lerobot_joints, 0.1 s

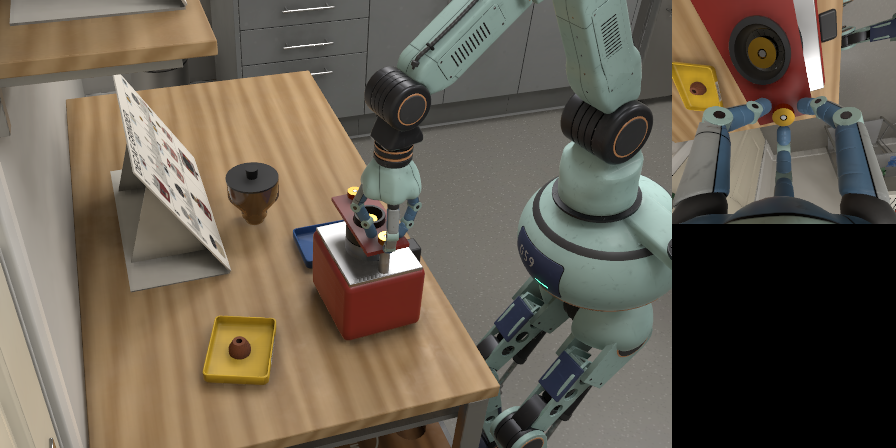R joints -7 11 107 -1 53 -123, 427 55 217, 0 0 -100, -66 75 0, 35, tips 0 -25 147, 22 13 147, -22 12 147. Torso joints 262. Base. Camera 895 928 1002, -31 -73 -61, -92 38 2
{"j1.pos": -7.3, "j2.pos": 11.0, "j3.pos": 107.5, "j4.pos": -1.4, "j5.pos": 53.1, "j6.pos": -123.5, "grip.pos": 25, "thumb_x.pos": 0.0, "thumb_y.pos": -25.3, "thumb_z.pos": 146.8, "index_x.pos": 22.1, "index_y.pos": 13.0, "index_z.pos": 146.8, "middle_x.pos": -22.1, "middle_y.pos": 12.3, "middle_z.pos": 146.9, "t1.pos": 261.7, "forward.pos": 0.0, "left.pos": 0.0, "turn_left.pos": 0.0}

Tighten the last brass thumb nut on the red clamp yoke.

{"j1.pos": -7.4, "j2.pos": 11.0, "j3.pos": 107.6, "j4.pos": -1.6, "j5.pos": 52.9, "j6.pos": -152.6, "grip.pos": 17, "thumb_x.pos": 0.0, "thumb_y.pos": -20.3, "thumb_z.pos": 146.8, "index_x.pos": 17.2, "index_y.pos": 10.0, "index_z.pos": 146.8, "middle_x.pos": -17.1, "middle_y.pos": 9.4, "middle_z.pos": 146.9, "t1.pos": 261.8, "forward.pos": -0.1, "left.pos": 0.0, "turn_left.pos": 0.0}
